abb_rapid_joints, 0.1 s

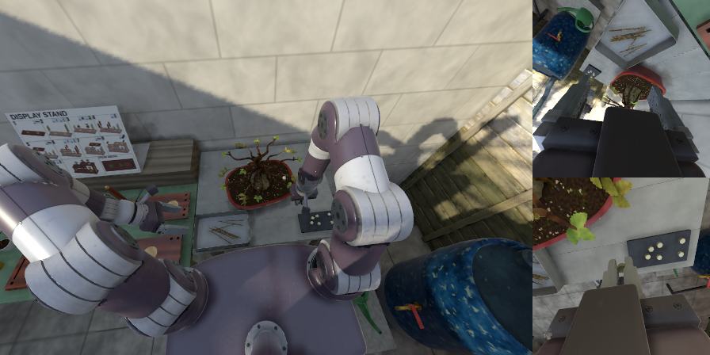R joints 2 18 42 113 -4 2 3, 352 -201 154, 9 -1 -100, -3 -100 0, 13. L joints 42 17 41 106 -137 -51 -142, 311 254 226, 8 -64 -77, 89 39 -23, 94. Torso joints 799. Base. Camera 12 -10 882, 55 -8 -83, -15 -99 0
T_ROB_R: MoveAbsJ [2.3,18.3,41.8,113.0,-4.1,1.8,3.4], vmax, fine, tool0;
T_ROB_R: g_MoveTo 12.7;
T_ROB_L: MoveAbsJ [41.7,17.4,40.7,105.5,-136.7,-50.6,-141.8], vmax, fine, tool0;
T_ROB_L: g_MoveTo 93.9;
Set_torso [798.8];
Set_base [0.0,0.0,0.0];

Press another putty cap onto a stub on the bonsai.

T_ROB_R: MoveAbsJ [-6.8,16.6,36.5,112.9,-0.7,9.5,0.6], vmax, fine, tool0;
T_ROB_R: g_MoveTo 0.0;
T_ROB_L: MoveAbsJ [41.7,17.5,40.7,105.5,-136.7,-50.6,-141.7], vmax, fine, tool0;
T_ROB_L: g_MoveTo 94.0;
